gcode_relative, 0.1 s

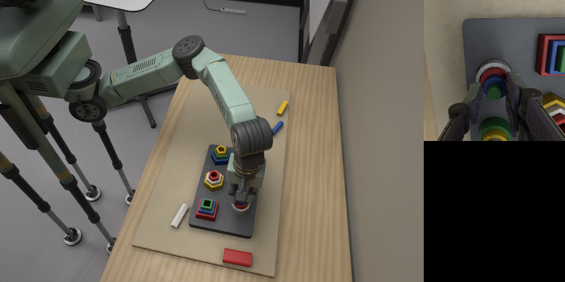R 738 -225 97, 1 0 -100, -100 5 -1, 27. Base. Camera 724 -618 820, -10 61 -79, 98 17 0

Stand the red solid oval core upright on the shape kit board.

G91 G1 X0.0 Y0.0 Z4.0
